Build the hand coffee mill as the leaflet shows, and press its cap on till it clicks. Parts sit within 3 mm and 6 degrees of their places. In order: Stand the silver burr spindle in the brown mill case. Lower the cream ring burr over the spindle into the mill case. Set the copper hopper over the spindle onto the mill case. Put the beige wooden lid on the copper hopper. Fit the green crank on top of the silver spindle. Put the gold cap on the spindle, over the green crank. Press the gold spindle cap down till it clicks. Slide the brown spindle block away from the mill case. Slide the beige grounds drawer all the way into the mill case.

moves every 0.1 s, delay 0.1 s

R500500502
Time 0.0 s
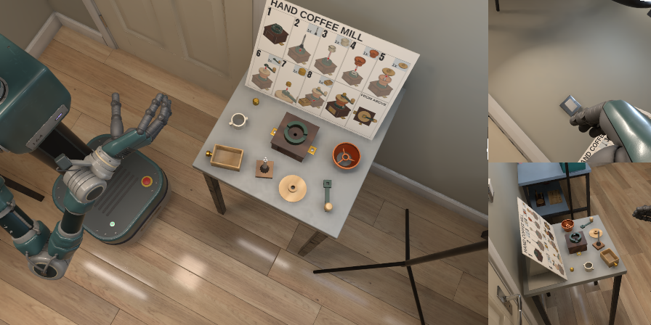C573 R434731356516489598594471482096t515488623i521606624m504606625r487607622l472604602e363807278

B501501504
B502504515
B504508532
B506512548
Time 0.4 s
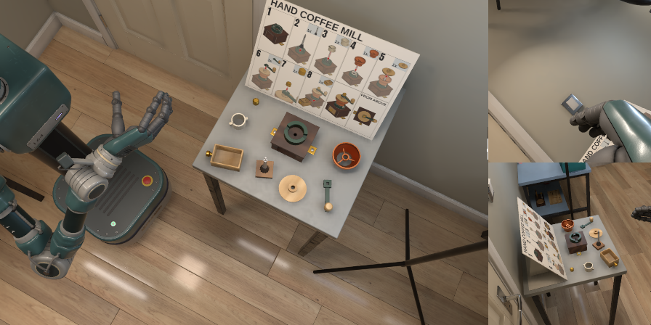C573 R435731358513488598594471484096t515488623i521606624m504606625r487607622l472604602e365807279

B508516561
B509518570
B509520577
B509520579
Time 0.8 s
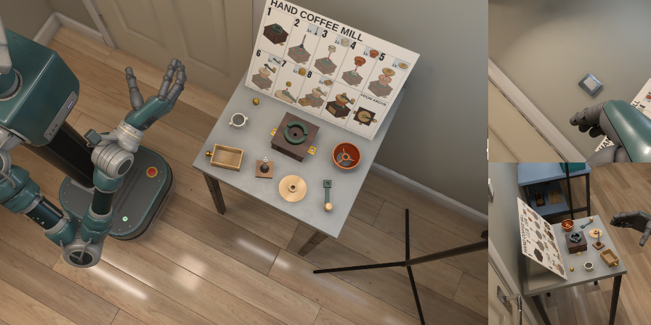C573 R442731377496489599596471500096t515488623i521606624m504606625r487607622l472604602e384807286

B509520577
B508518570
B507515561
B506512548
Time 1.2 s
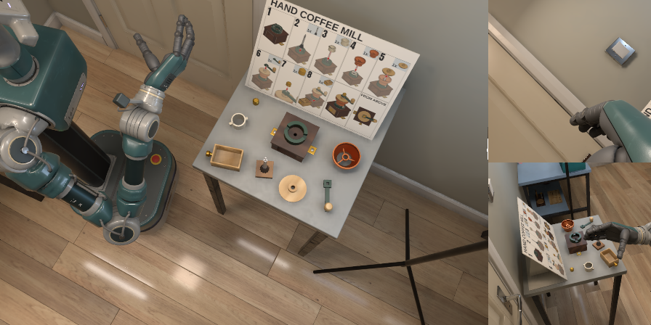C573 R444731402476489596593471520096t515488623i521606624m504606625r487607622l472604602e407807301

B504508534
B502504517
hold
hold
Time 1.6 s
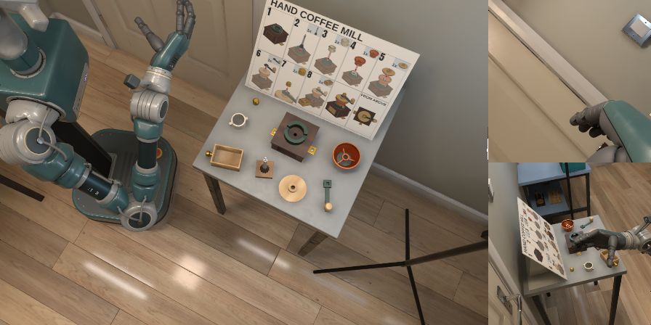C573 R443731412468489594591471528096t515488623i521606624m504606625r487607622l472604602e417807310

hold
hold
hold
hold
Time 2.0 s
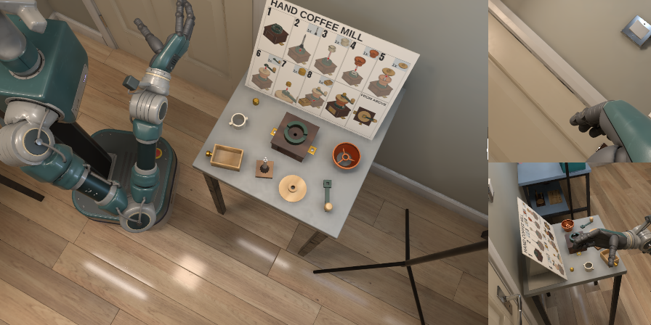C573 R443731411468489594592471528096t515488623i521606624m504606625r487607622l472604602e417807309

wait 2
Rm500497500
Ri498500500m500480498r500487501l500497502
Ri496500500m501453483r500460494l502476507
Ri495500500m502444459r502439468l506444494
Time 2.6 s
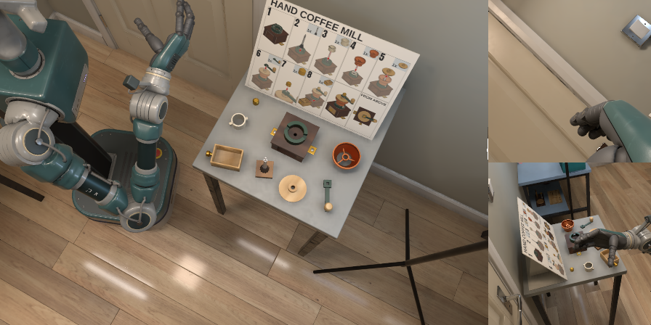C573 R443731411468489594592471528091t515488623i519606624m504582622r487589622l472597606e417807309

Rm502461454r503450451l507439465
Ri498500500m501485468r502476457l504463454
Rr501495478l501491465
Rm500500496l500500488
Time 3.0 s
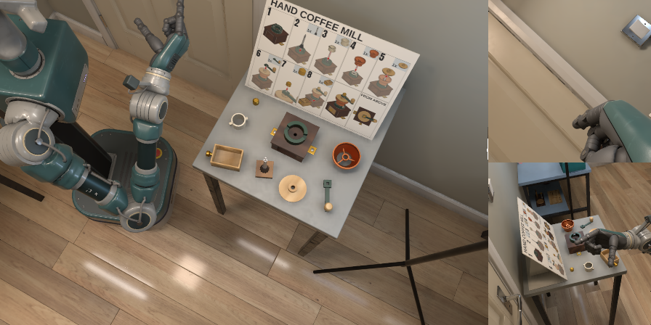C573 R443731411468489594592471528071t515488623i516605624m506544577r490540573l478537568e417807310

Rt500501500i500499500r500500494l501501495
R498504504498499502500t500506501i500493501
R497511509494499504500t500511501i500489501
R495521516489497509500t500515501i500486501
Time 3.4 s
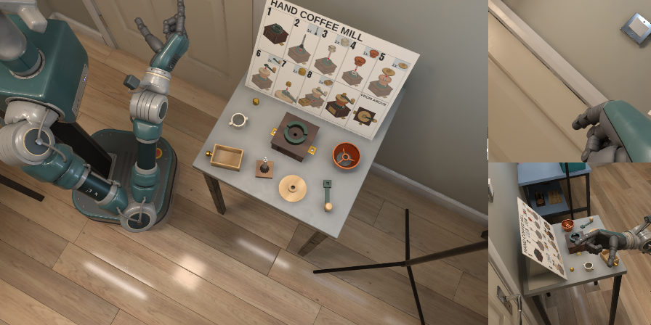C573 R443732412467490594592473529065t515492624i516600625m506544574r490540566l479539560e417807310

R493530523484496513500t500513500i500486500
R493540526479496517500t500512500i500487500
R494548526476498518500t500513500i500488500e517486501
R497547521477500517500t500514500i500488500e518483496
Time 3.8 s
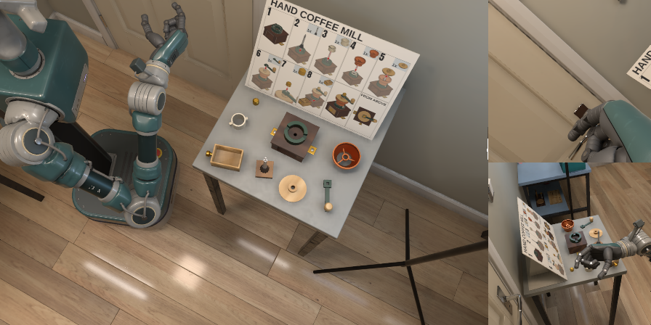C573 R441746420464505593593498537040t515508624i516583625m506544574r490540566l479539560e419806312

R499540513481502514500t500511500i500488500
R502536507483504512500t500509500i500495500
R503537504482506511500t500507500i500496500
R507540499481508511500t500502500i499497500
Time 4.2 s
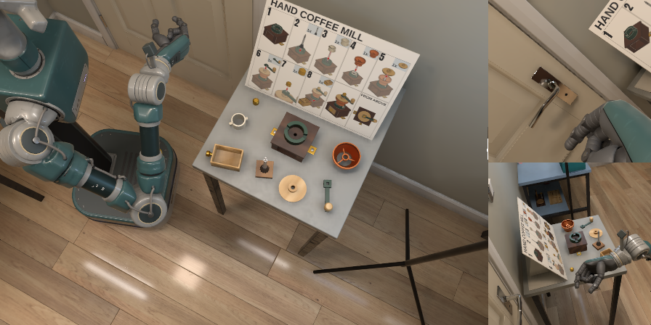C573 R441763424464521591592525530021t515522624i516571625m506544574r490540566l479539560e424802312

R511543495481511511500t500499500i500499500
R512540491482512509500t501511497i501488497m500500498r500501499l500500499
R511532490485511507500t500501500i500499500m501500500r500501500l500500499
R513529486486512506500t501509498i501491498m500500499r500500499l500500499
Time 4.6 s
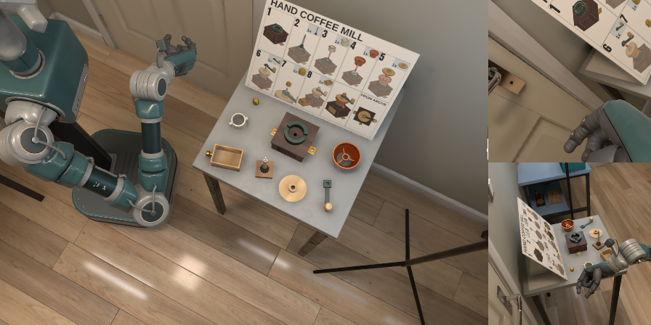C573 R446779421473539588590543508011t516528623i516564624m506544573r490540566l479539559e426801312

R518533481484515506500t499496501i499505501m500500501r500500501l500500501
R520533476484518505500e500499495
R521529473485518503500e499499495
R518523474487517502500
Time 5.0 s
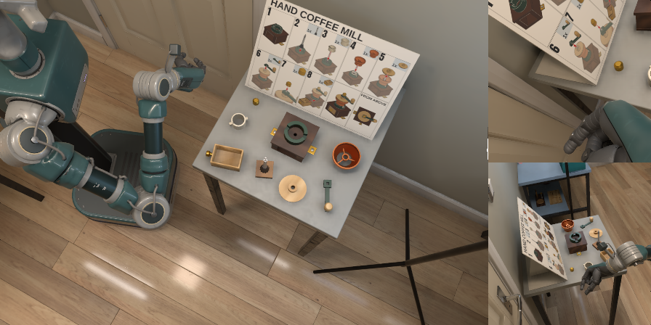C573 R453792413488555583585549480014t515526624i515567625m506544574r490540566l478539560e426799310

R517518476489515500500
R519516473490516499500e505488486
R523517465488519498500e512474476
R529515454487524496500e518458468
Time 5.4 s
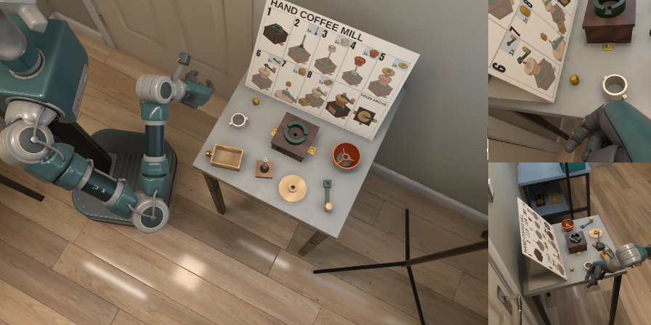C573 R463801399508568572576543451015t515525624i515568625m506544574r490540566l478539560e428795304

R533512445486528494500e518451467
R533506440487529492500e516446469
R531500439488529490500e514445473
R528494440489527488500e512443477
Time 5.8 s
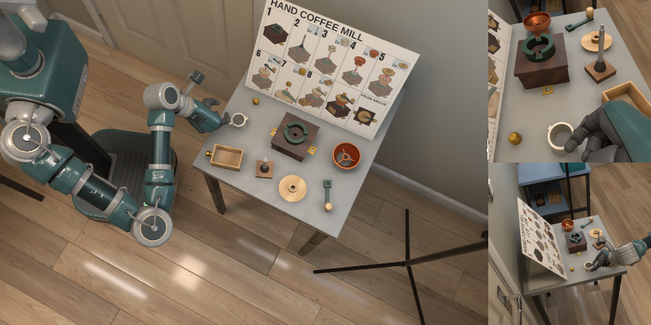C573 R476805378536576554557527423016t515525624i515568625m506544574r490540566l478539560e433780294

R525489442491525486500e509444482
R522485445492523486500e506447487
R520484449493521486500e504452492
R518491458494518489500e503463495
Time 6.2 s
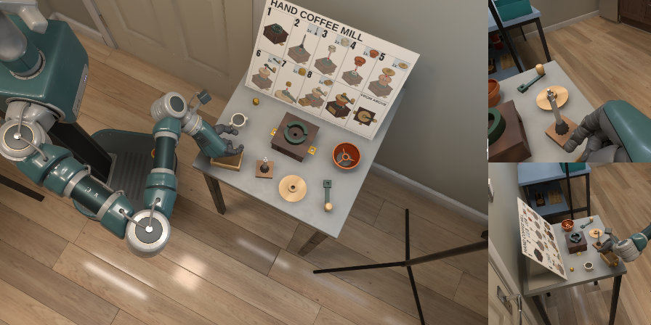C573 R487800353565571527531508405016t515525624i515568625m506544574r490540566l478539560e437758286

R517503469495514491500e505474502
R514511482497509495500e506483506
R510514492e506488508
R504511498e504494507
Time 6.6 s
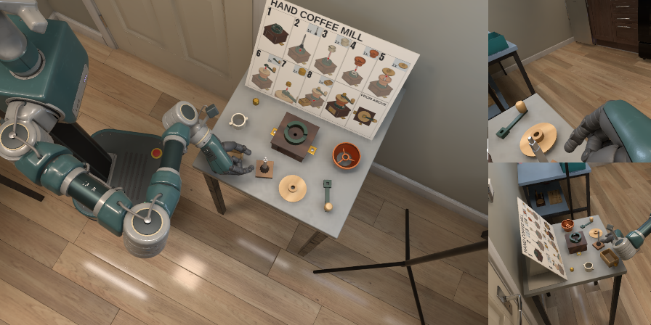C573 R494801341576564512515500401016t515525624i515568625m506544574r490540566l478539560e438746286

R501506501499500500500e503498505
Re501499501
hold
hold
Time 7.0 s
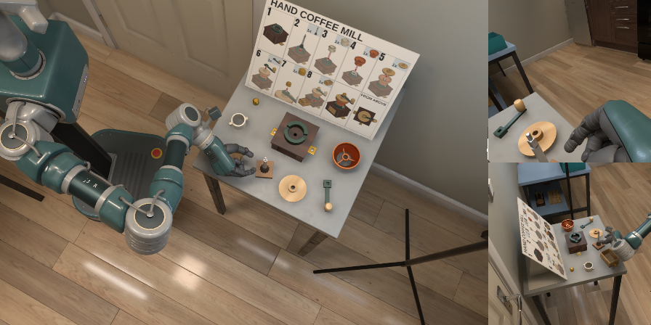C573 R495803341576564511515499401016t515525624i515568625m506544574r490540566l478539560e440744288

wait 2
R498499501
hold
R498499502
hold
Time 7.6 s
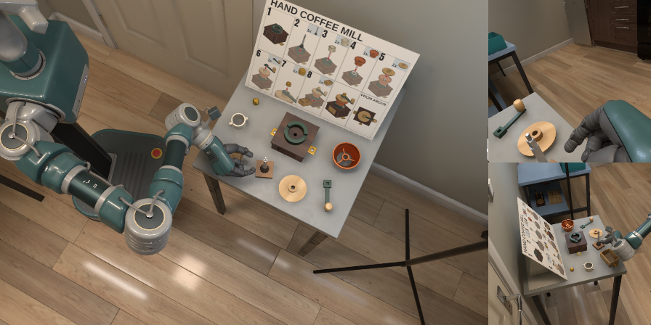C573 R495803341576565511515499401016t515525624i515568625m506544574r490540566l478539560e440744288

hold
hold
R505504500500501500500e503494504
R511509500t500502500i500499500e506492509
R516512500500501500500t500503500r500500499l501500499e507495510
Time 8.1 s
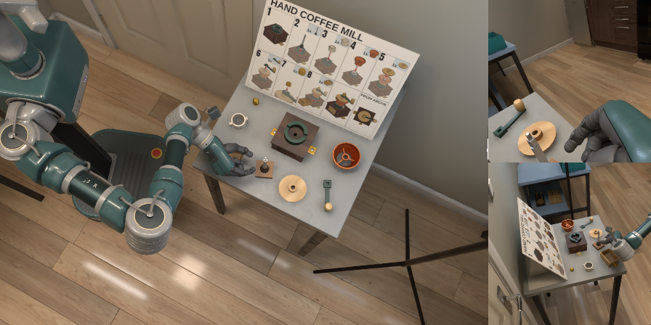C573 R495804341576565511514500401016t515525624i515568625m506544574r490540566l478539560e440744289

R517513501t501507499i501494499m500500498r500500498l501500498
R515512501t500500501i500501500m500500501r500500499l501500500
R512510502t500503499i500497499m500500499l500500499
R507506502t499500501i499501501m500500501r500500501l500500501
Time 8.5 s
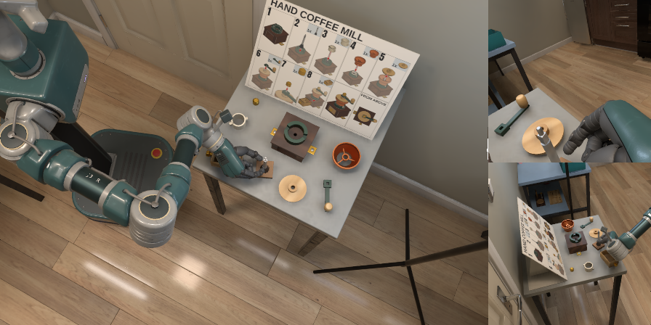C573 R503810341576565510514500401011t515529624i516566625m506544574r490540565l479539559e443744293

Rt500504500i500498501
R500500501i500498501
Rt500505500i500495500
Rt500504500i500494500
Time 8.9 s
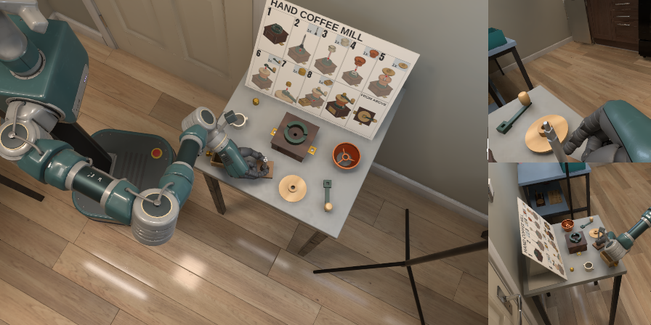C573 R504811341576565510514500401007t515532624i516565626m506544574r490540566l479539560e443744293

Rt500504500i500494500
Rt500504500i501494500
Rt500505500i501494500
Rt500502499i501497499
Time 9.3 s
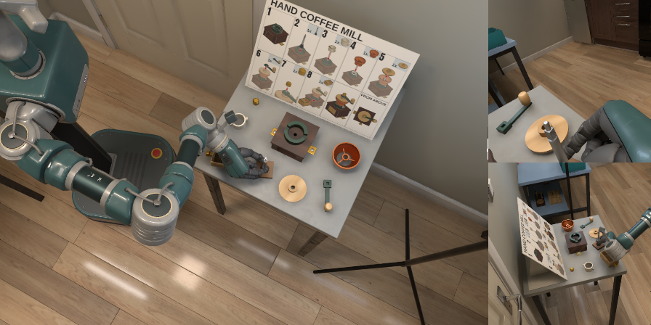C573 R504811341576565510514500401000t515536625i516559626m506544574r490540566l479539560e443744293

Rt500506497i501493497m500500499r500500499l500500499
Rt501511496i502489496m500500497r500500497l500500497
R499498501t501512496i501489496l501500497
R499493501m500500497r500500497
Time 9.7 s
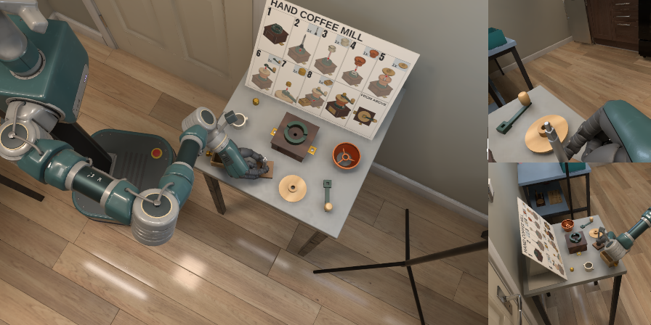C573 R504811341576565510514500401000t515537624i516557625m506544573r490540565l479539558e443744293

R499489501m500500497r500500497l501501498
R499488501i502489496m500500497l501500498
R500485502500501500500m500500497r500500497l500500498
R502479504500502500500t502511496m500500497r500500497l500500498
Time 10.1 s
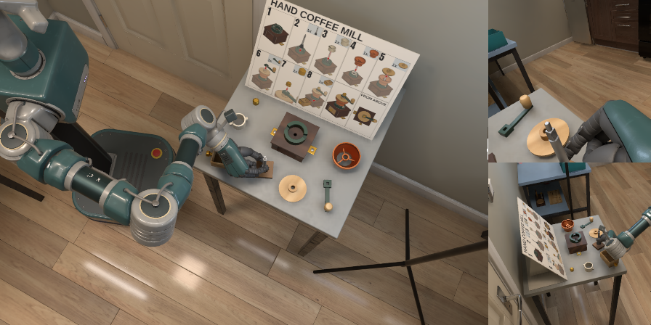C573 R504808341576565510514500401000t515537624i516557625m507544569r490540561l479540555e442743293

R506476509500504500500
R512477515499506500500m500500497r500501497l500501498e511484523
R520477524499510500500e517481539
R528473532499514499500
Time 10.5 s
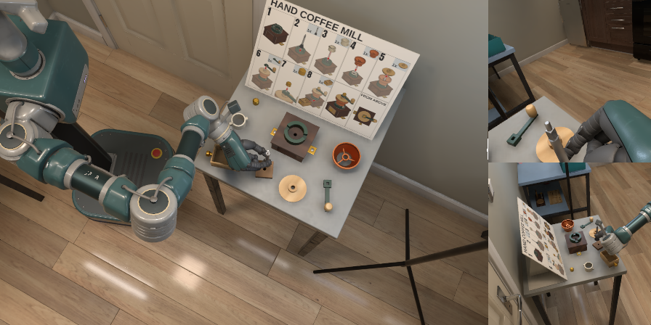C573 R507800343576565506509500400000t515537624i516557625m507544566r490540558l479540553e444738296

R532473537500516500500t502511497m500501498r500501499l500501499
R532475536500516500500
R528481532500514500500
R522489526500512499500r499501499e507516545
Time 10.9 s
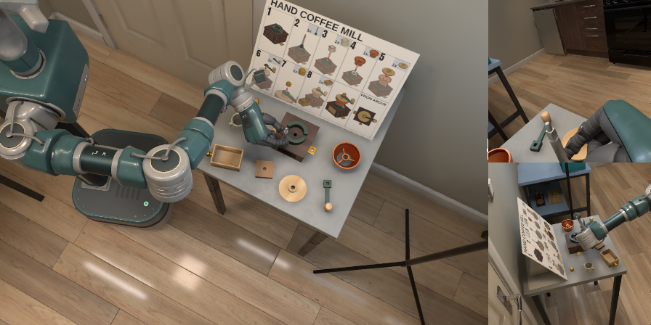C573 R519790356575565491488499401000t515537624i516557625m507545563r490541557l478541551e451735318

R515501518500508499500e504525531
R508515509500505499500
R504521504e500528510
R501521501e499530503
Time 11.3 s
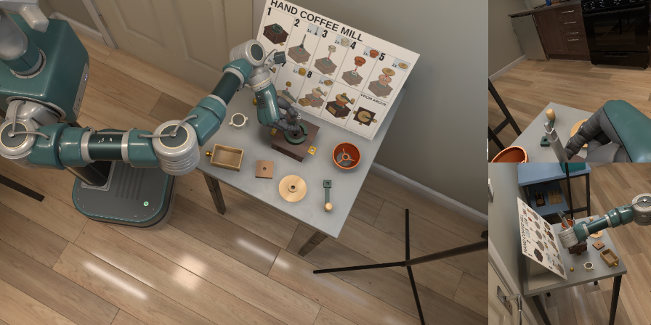C573 R526790363574565481476499403000t515537624i516557625m507545563r490542556l478541551e453742332

R499516501e498524499
hold
hold
hold
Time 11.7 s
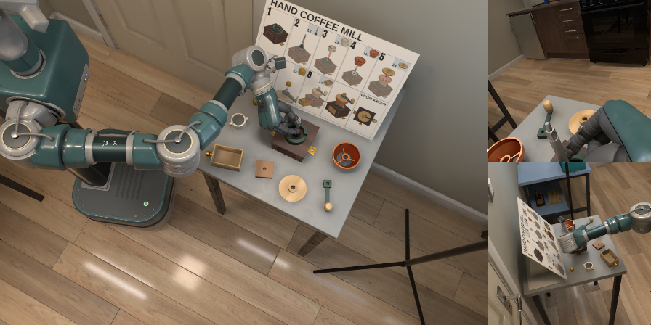C573 R526796364574565481475499403000t515537624i516557625m507545563r490542556l478541551e453750332

hold
hold
R499500500501502501500
R498500501502503502500
hold
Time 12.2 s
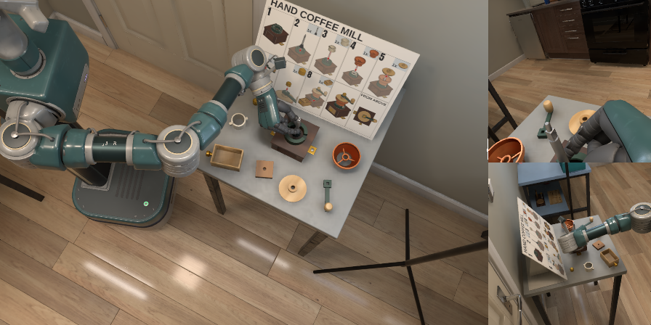C573 R526796363573565480474500403000t515537624i516557625m507545563r490542556l478541551e453750333

R499501501
R499503500t503511496r500501500
R499505500
R499506501
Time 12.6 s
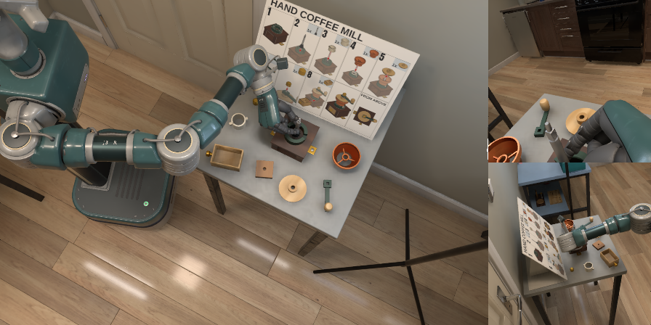C573 R526797364572566480473501404000t515537624i516557625m507545563r490542556l478541551e453751333

R499506501
R498505501
R499499500
hold
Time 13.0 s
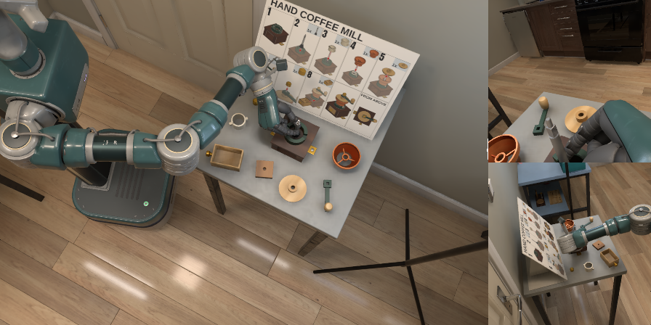C573 R526799364573566480473501404000t517537624i516557625m507545563r490543556l478541551e453752334

hold
hold
hold
hold
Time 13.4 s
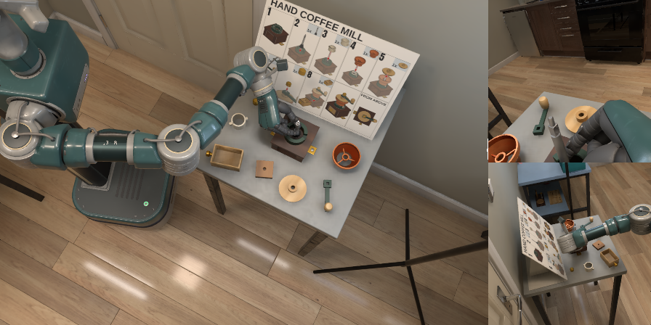C573 R526799364572566480473501404000t517538624i516557625m507545563r490543556l478541551e453752333

Rt500510497
R498495500
R498492500500501499500
R498492500
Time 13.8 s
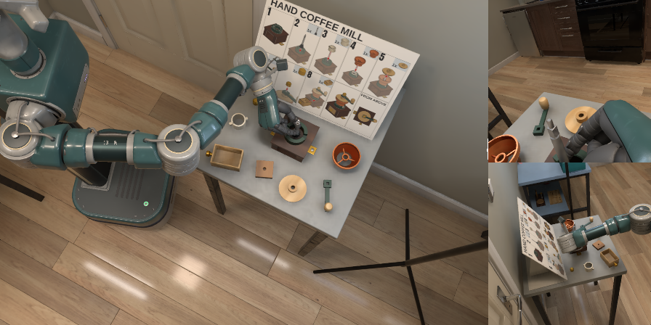C573 R526798364572566480473501404000t516537624i516557625m507545563r490543556l478541551e453751333

hold
hold
hold
R499500500498498501500
R499500500496495502500
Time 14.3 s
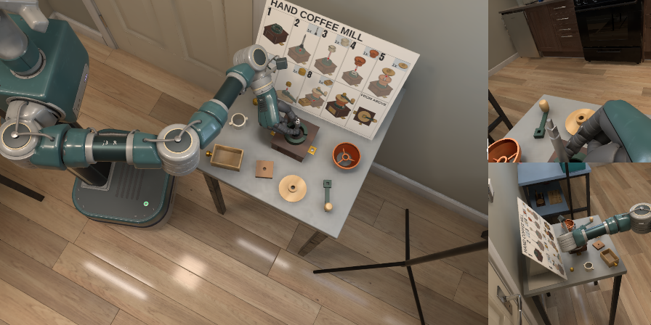C573 R526796364573566480472501404000t516537624i516557625m507545563r490543556l478541551e453750333

R499500500496495502500
R499501501498497502500
R499502501
R499504501
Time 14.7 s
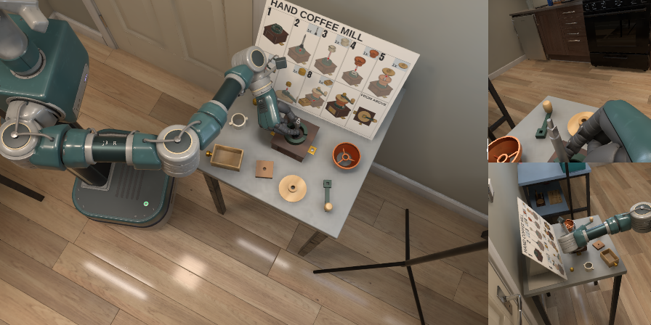C573 R526797363572567481477496403000t516537624i516557625m507545563r490543556l478541551e453750332

R499505501
R499506501
R499505501
R499505500
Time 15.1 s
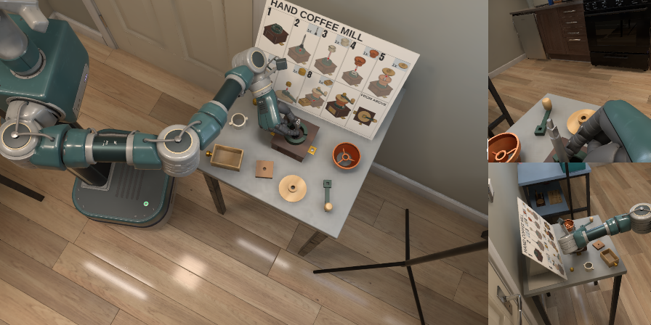C573 R526799364572567481477496403000t516537624i516557625m507545563r490543556l478541551e453751333

hold
hold
Rt500510497i502490496
Rt500504499i501495499
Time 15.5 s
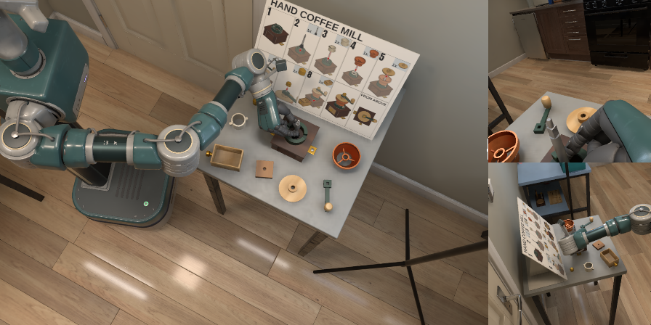C573 R526800364572567481478496403000t517537624i516557625m507545563r490543556l478541551e453752333

Rt500499500i500501500
hold
Rt500498500i499502500
Rt500498500i499502500
Rt500496500i499504500
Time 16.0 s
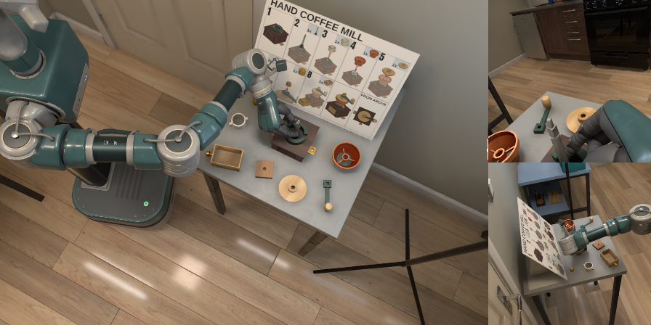C573 R526800363572567481477496403002t516535624i516559626m507545563r490543556l478541551e453752333

Rt499494500i499506500m500498503r500499502l500499502
Rm500499504r500498506l501498505
Rm500499508r500499504l500499504
hold
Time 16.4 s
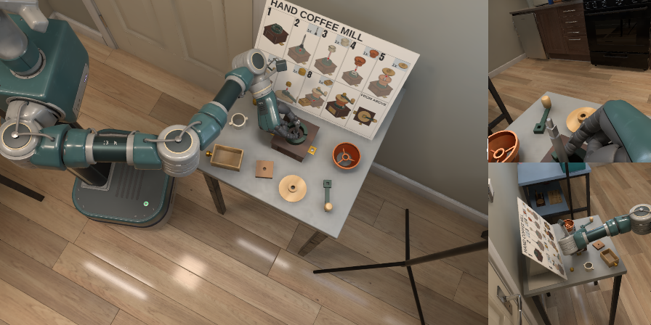C573 R526800363572567481477496403010t516529624i515565626m507544566r490541560l478540555e453752333

Rm500500503r500500502l500500502
Rm499500502
Rm499500502r500500502
Rr500500502l501500502
Rm500500502r500500502
Rr500500502
Rl500500501
R497498501r500499501
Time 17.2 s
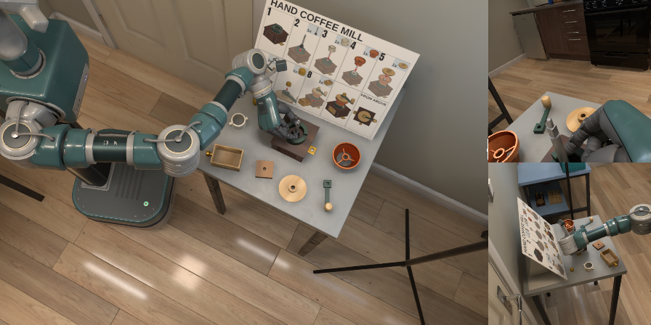C573 R526800363572567481477496403011t515529624i515566626m506543574r490541565l479540559e453752333

R493493502r500499501
R487486504
R480480506500499499500
R473481507500497500500t500496500i500503499e500484487
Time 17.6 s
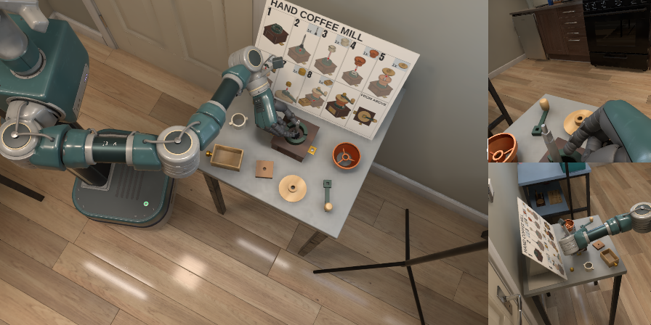C573 R523797364572567481478496403011t515529624i515566626m506543574r490540566l478540559e453750332

R468491507500492500500t500491500i500509499e500480484
R464506508501486501500t500486500i500514500e500476482
R457519509501480502500t500485500i500515500
R452526510501476503500
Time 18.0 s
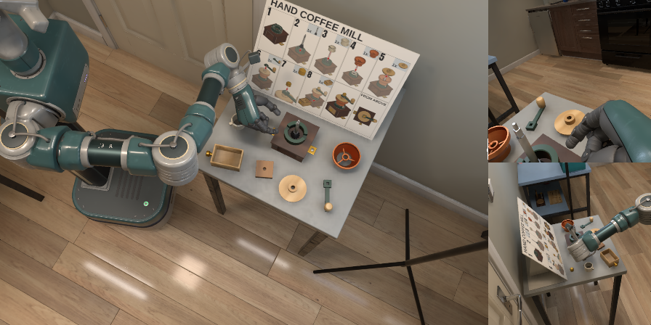C573 R510795368574567492492497400027t515518624i515577625m506543574r490540566l478540559e453743326

R448531510501474503500
R450529510501475502500i500501500
R455526510501477502500
R463522509501481502500
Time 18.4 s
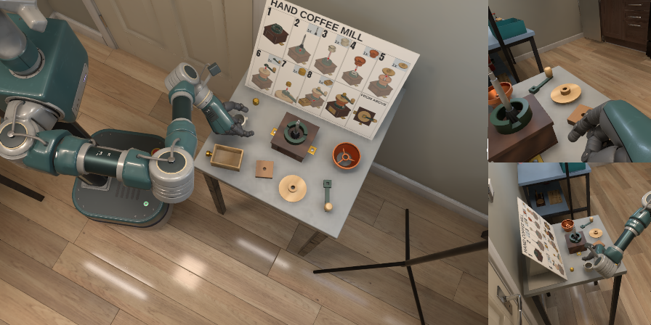C573 R490807373570569518526499403038t515510624i515583625m506543574r490540566l478540559e451743316

R473516507500486502500
R482510505500491501500
hold
hold
